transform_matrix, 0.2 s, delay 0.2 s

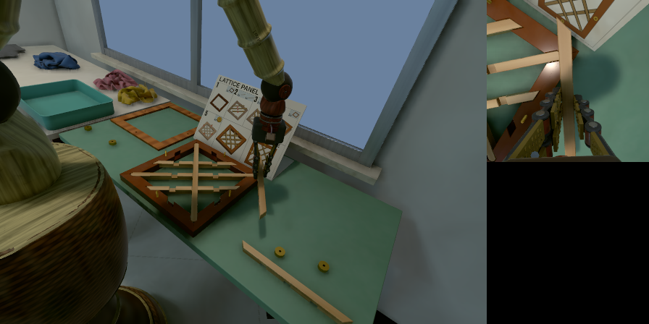R 528 -317 100, 0 -1 -100, 51 -86 1, 17. Base. Camera -67 -546 567, 73 37 -57, 52 -85 12
matrix: 0.863 0.506 0.005 0.528 0.506 -0.863 -0.011 -0.317 -0.001 0.012 -1.000 0.100; gripper: 0.017
base: 0.000 0.000 0.000

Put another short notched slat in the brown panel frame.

matrix: 0.805 0.593 0.000 0.523 0.593 -0.805 0.002 -0.198 0.002 -0.002 -1.000 0.096; gripper: 0.009
